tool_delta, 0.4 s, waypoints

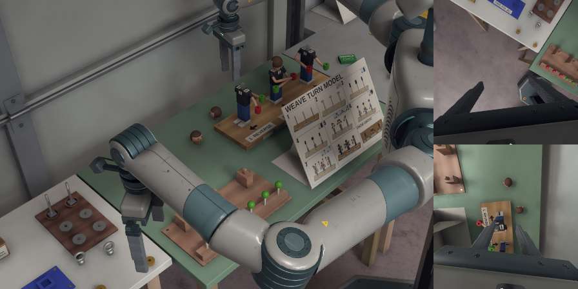R -8 1130 1691, 1 100 0, -50 0 87, 58. L -186 977 843, 0 100 0, 17 0 99, 128. Base. Camera 1357, -3 65 76, 100 5 0

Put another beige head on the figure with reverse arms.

R627492596499501400500 L500500500 B500500500
